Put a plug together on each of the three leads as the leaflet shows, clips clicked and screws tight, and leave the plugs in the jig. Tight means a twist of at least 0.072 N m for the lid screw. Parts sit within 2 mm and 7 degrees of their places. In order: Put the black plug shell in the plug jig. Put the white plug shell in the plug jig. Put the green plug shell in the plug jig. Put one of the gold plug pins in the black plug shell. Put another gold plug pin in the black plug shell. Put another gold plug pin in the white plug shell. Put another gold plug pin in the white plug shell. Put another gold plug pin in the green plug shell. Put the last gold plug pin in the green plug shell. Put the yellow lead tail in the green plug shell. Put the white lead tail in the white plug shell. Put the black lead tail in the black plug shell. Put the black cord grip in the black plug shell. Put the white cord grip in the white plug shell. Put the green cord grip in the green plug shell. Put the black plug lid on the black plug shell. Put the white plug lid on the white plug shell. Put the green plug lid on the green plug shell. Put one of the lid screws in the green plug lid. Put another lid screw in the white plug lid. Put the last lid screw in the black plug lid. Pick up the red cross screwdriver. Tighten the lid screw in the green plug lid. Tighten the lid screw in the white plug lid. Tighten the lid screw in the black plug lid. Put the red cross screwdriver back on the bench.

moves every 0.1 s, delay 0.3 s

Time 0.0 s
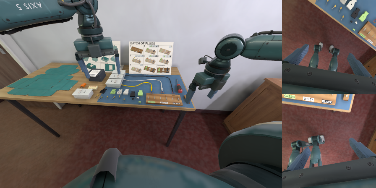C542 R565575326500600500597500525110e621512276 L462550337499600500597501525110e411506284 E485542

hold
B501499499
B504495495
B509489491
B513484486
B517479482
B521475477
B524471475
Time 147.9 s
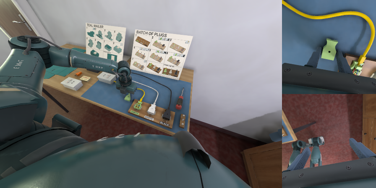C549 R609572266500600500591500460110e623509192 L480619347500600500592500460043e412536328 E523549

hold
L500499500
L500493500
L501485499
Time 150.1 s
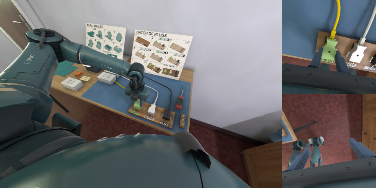C549 R609572266500600500591500460110e623509192 L496611329500600500592500460034e424533333 E523549

L500505500
L500503500
hold
hold
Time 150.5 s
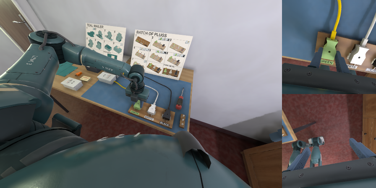C549 R609572266500600500591500460110e623509192 L496613329500600499592500460034e424534333 E523549

R503504503500501500500 L500502500500500500510
R507508506500502500500 L500501500500500500506
R512513510500503500500 L500494500
R515517513500504500500 L502487500500499500500e501491500
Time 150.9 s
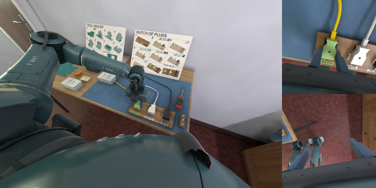C549 R609572266500600500591500460110e623509193 L496614329500600500592500460034e425534334 E523549

R519522517501505500500 L510485498500490500500e507490502
R522525519501506500500 L519488495500479500500e518492505
R521524517500506500500 L531493491500466500500
R517518514501504500500 L540496489500457500474
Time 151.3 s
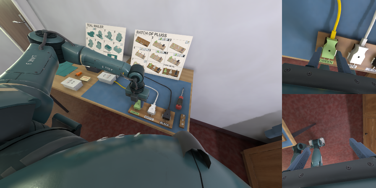C549 R614578270500600499590500456110e623508197 L496612329500600500592500461040e425533333 E523549

R512514511501503500500 L544500487499452500500
R509510508 L546500487500450499500
R504505504 L545501487500450499500e546502501
R501501501 L544500487500450500500e546499498
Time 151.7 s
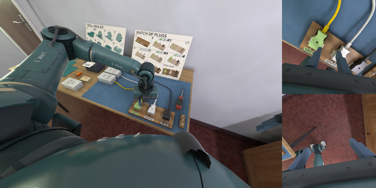C549 R622588276500600500586500449110e625508206 L508609326500600500600500505036e437532336 E523549

R500499500500501500500 L545499487500450500500
L545499487500451500500
R500500500 L545500487500450499500
L542500488500453499500
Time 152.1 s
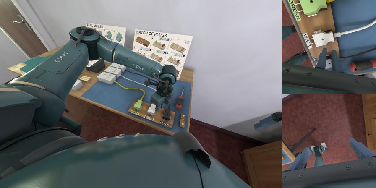C549 R625590279500600500585500448110e625508209 L527608320500600500570500571014e457532337 E523549

L536501490500459500500
L530502492500466500500
L518506495500479500500
L508509497500491499500
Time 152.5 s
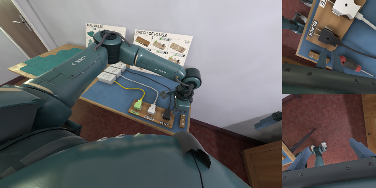C549 R625590279500600500585500447110e625507209 L546608315500600500507500600014e475534333 E523549

L501507499
L500503500
hold
hold
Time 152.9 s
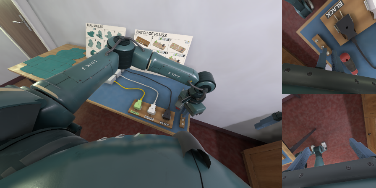C549 R625590279500600500585500447110e625507209 L554610312500600500473500596014e483536329 E523549

L504500502
L508501503
L508504502
L506506502
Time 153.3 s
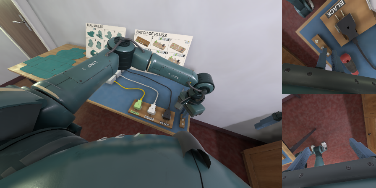C549 R625590279500600500585500447110e625507209 L554611312500600500473500596014e483537329 E523549

L504506501
L502506501
L500506500
L500505500
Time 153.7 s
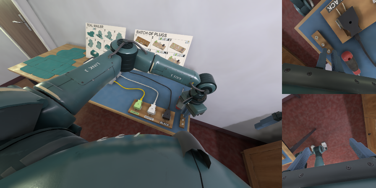C549 R625590279500600500585500447110e625507209 L557613313500600500473500596014e486538328 E523549

hold
L500501500500500500486
hold
hold
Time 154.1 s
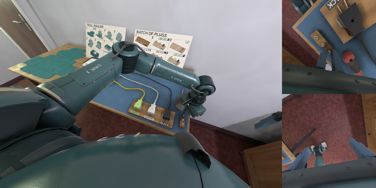C549 R625590279500600500585500447110e625507209 L558615313500600500474500596014e486540327 E523549

hold
L500498500
L500493500
L499486501500499500500
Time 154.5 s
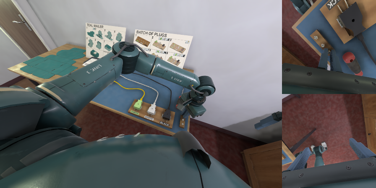C549 R625590279500600500585500447110e625507209 L558615313500600500474500596008e486540327 E523549

L494479502500495500500
L488476503500489500500
L477482506500473501500
L468492509500458501500
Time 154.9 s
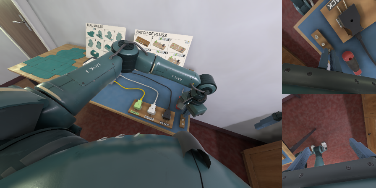C549 R625590279500600500585500447110e625507209 L558612313500600500473500596008e486538328 E523549

L462497511500450500500e466488512
L459500511499449500500
L458500511499448500500
L458501512499448501500
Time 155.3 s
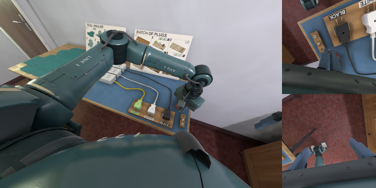C549 R625590279500600500585500447110e625507209 L549605316500600500440500580008e477532332 E523549

L459500512500448501500
L459500511500449501500
L458500511499448501500e459493500
L458500512499448501500
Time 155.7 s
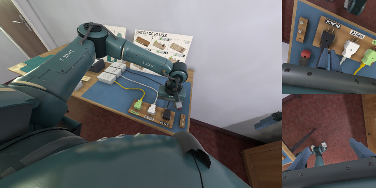C549 R625590279500600500585500447110e625507209 L531605321501600500401501516008e460529336 E523549

L458500512500449501500
L460500511500451500500
L465500509500456500500
L472501507499464501500
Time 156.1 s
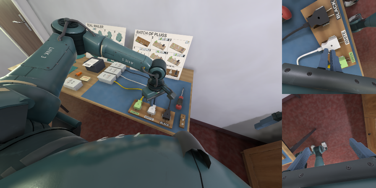C549 R625590279500600500585500447110e625507209 L513605326500600500417500444008e442527336 E523549

L483505504499478501500e480519496
L491509502500489501500e485535498
L496507502e491528499
hold
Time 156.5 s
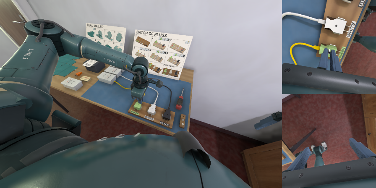C549 R625590279500600500585500447110e625508209 L499605330500600500468500405008e427527333 E523549

L500500501
hold
hold
L500503499
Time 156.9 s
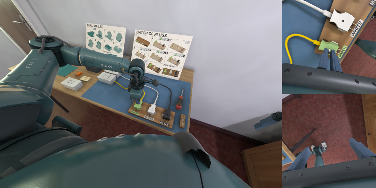C549 R625590279500600500585500447110e625507209 L496608331500600500477500403008e422537333 E523549

L500505499
L500506499
L500506500
L500507500e499507500
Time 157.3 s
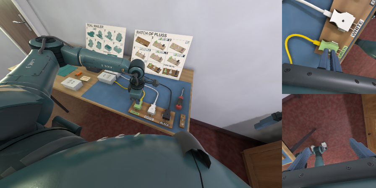C549 R625590279500600500585500447110e625507209 L496608331500600500477500403008e422538333 E523549

Re500500499 L500506500500503500500e499508499
L500503500500523500500e499503500
Re500497501 L500501500500544499500
L500501500500554500500
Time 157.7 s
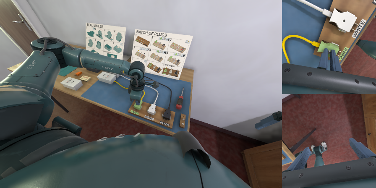C549 R625589279500600500585500447110e625507209 L496610331500600500477500403008e423538333 E523549

L500501500500556500500
L500501500500557500500
L500501500500557500500
L500501500500557500500
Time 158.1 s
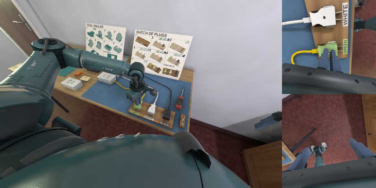C549 R625590279500600500585500447110e625507209 L496611331500600500424500435008e423539333 E523549

L500501500500557500500e501494501
L500501500500557500500
L500501500500556500500
L500501500500557500500
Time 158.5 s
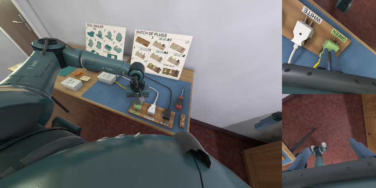C549 R625590279500600500585500447110e625507209 L496611331500600500401500513008e423539333 E523549

L500501500500557500500
L500501500500557500500e501495500
L500501500500557500500
L500501500500557500500
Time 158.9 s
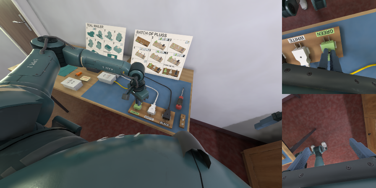C549 R625590279500600500585500447110e625507209 L496611331500600500443500582008e423538333 E523549

L500501500500557499500
L500501500500556499500
L500501500500557500500e500497500
L500501500500557500500
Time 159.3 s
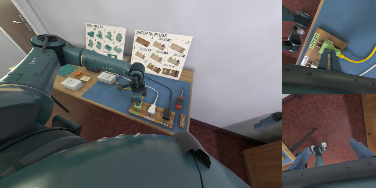C549 R625590279500600500585500447110e625507209 L496612331500600500523500597008e424536333 E523549

L500501500500557500500e501496501
Re501496501 L500501501500556500500
L500501501500557500500
R500502499500500500500 L500501501500556499500e501496500
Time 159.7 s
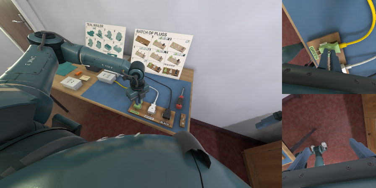C549 R625589279500600500585500447110e625507208 L496610331500600500587500548008e424534333 E523549

R500499501 L500501501500557499500
L500501500501557499500
L500501501501558500500
L500501500500557500500
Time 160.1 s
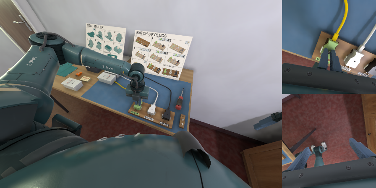C549 R625591279500600500585500447110e625508209 L496613331500600499595499468008e424535333 E523549

L500501500500553500500
L500501500500534500500
hold
hold
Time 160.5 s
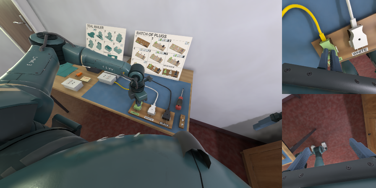C549 R625591279500600500585500447110e625508209 L496613331500600500540500408008e424535333 E523549

L500501500500500500500
hold
L500501500500499500510
L500501500500499500505
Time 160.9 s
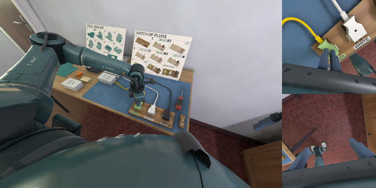C549 R625591279500600500585500447110e625508209 L496613331500600500520500402008e424535333 E523549

hold
hold
L500499500
L500493500
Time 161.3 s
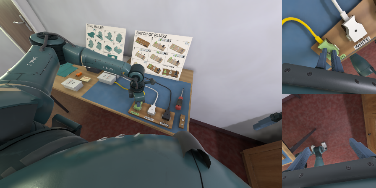C549 R625591279500600500585500447110e625508209 L496613331500600500520500402013e424535333 E523549

L502487499500498500500
L509487496500489500500
L517491492500477500500
L526496487500464500500
L532499483500456500503
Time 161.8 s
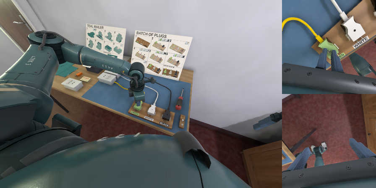C549 R625591279500600500585500447110e625508209 L496610330500600500522500402013e424534333 E523549

L535500482500451500500e538501507
L536500482500449500500e540499505
L535499481500450500500
L535499481500450499500
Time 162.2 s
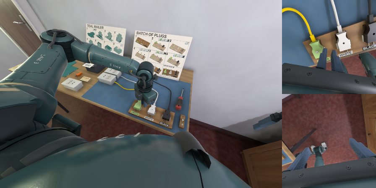C549 R625591279500600500585500447110e625508209 L506608325500600500564500423013e434534336 E523549

L536500481499449499500
L535500482499450500500
L535500482500450500500
L536500481500449500500
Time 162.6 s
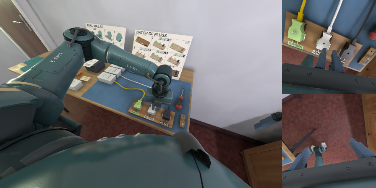C549 R625590279500600500585500447110e625507209 L521607317500600501599500486016e451533337 E523549

L535500482500450499500
L533501483500452500500
L527503486500460500500
L521506489500469499500
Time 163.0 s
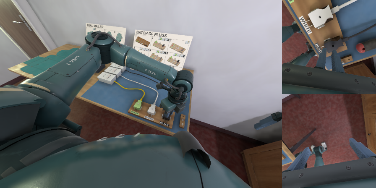C549 R625590279500600500585500447110e625507209 L536607309500600500583500556016e467535335 E523549

L512510494500482499500
L505513497
hold
L500503500
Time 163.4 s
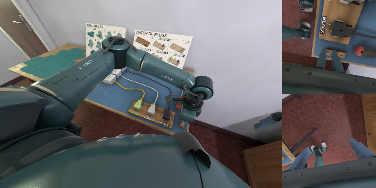C549 R625590279500600500585500447110e625507209 L548608303500600500537500593016e479538331 E523549

hold
hold
L504501499
L507502498
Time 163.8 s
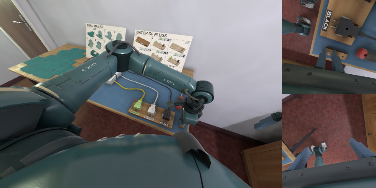C549 R625590279500600500585500447110e625508209 L549611302500600500531500595016e481540330 E523549

L507504497
L506505498
L504506499
L502506500
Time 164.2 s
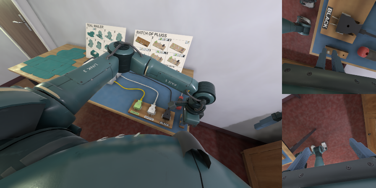C549 R625590279500600500585500447110e625508209 L551612301500600500531500595016e482540329 E523549

L500505500
L500504500
L500503500
L500501500500500500484
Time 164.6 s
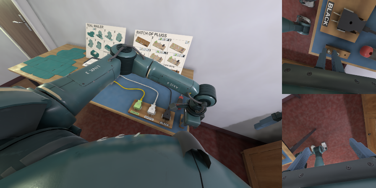C549 R625590279500600500585500447110e625508209 L553615301500600500531500595016e484542328 E523549

hold
hold
hold
L500499500
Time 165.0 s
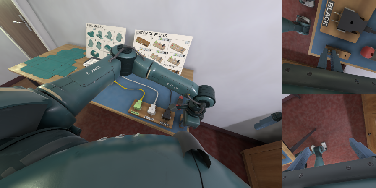C549 R625590279500600500585500447110e625508209 L553615301500600500531500595009e484542328 E523549

L500493500
L499485501
L496476502500497500500
L493473504500491500500
L489480507500475501500
